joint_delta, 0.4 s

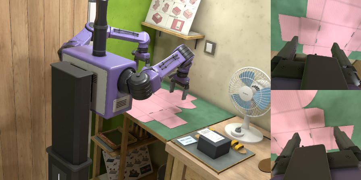R joints 114 7 37 62 -17 -73 59, 624 -104 116, 1 7 -100, -17 -98 -7, 94. L joints 110 29 62 69 -34 -96 53, 611 186 182, -2 -7 -100, -15 -99 7, 94. Torso joints 816. Base. Camera -941 -1041 864, 72 58 -38, 66 -75 10

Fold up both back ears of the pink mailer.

R504500499506499502502500 L372367520249483518393500 B500500500
